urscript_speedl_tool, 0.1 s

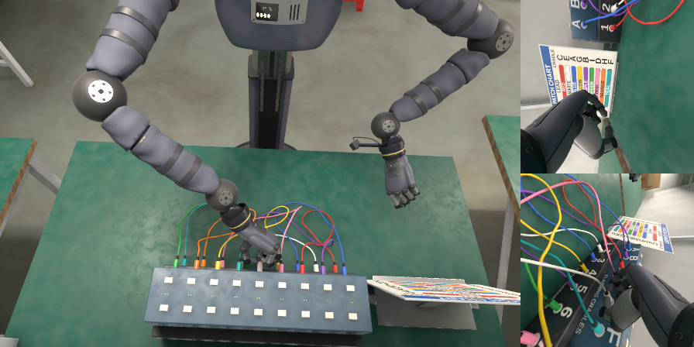R 13 835 197, -8 76 -65, 100 8 -3, 1, tips 18 35 106, 19 59 108, 6 45 62, -10 43 56, -22 42 51. L 431 852 400, 66 72 -21, 30 0 95, 10, tips 17 -29 106, 18 -65 108, 7 -43 74, -10 -40 66, -21 -39 60. Base. Camera 1760, 2 87 49, 100 -2 0

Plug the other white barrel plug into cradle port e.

speedl(in_tool([0.000, 0.000, 0.000, 0.00, 0.00, 0.00]), a=5) # right
rq_move(255) # right
set_thumb([0.000, 0.000, 0.000]) # right
set_index([0.000, 0.000, 0.000]) # right
set_middle([0.000, 0.000, 0.000]) # right
set_ring([0.000, 0.000, 0.000]) # right
set_little([0.000, 0.000, 0.000]) # right
speedl(in_tool([0.000, 0.000, 0.000, 0.00, 0.00, 0.00]), a=5) # left
rq_move(229) # left
set_thumb([0.000, 0.000, 0.000]) # left
set_index([0.000, 0.000, 0.000]) # left
set_middle([0.000, 0.000, 0.000]) # left
set_ring([0.000, 0.000, 0.000]) # left
set_little([0.000, 0.000, 0.000]) # left
set_base([0.000, 0.000, 0.00])
